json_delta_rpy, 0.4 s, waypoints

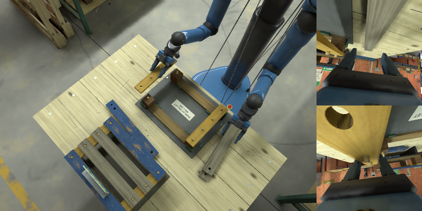R 596 -231 144, 75 1 -66, -2 100 0, 53. L 577 299 99, 75 12 -65, -16 99 0, 72. Base. Camera 1083 278 1328, -27 -28 -92, -71 70 0

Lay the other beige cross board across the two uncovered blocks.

{"right": {"position": {"x": 8.3, "y": 60.8, "z": -3.2}, "rotation": {"roll": 0.3, "pitch": -0.3, "yaw": -0.7}, "grip": 0.46}, "left": {"position": {"x": 3.5, "y": 5.0, "z": -29.4}, "rotation": {"roll": 0.0, "pitch": 0.0, "yaw": 0.4}}}
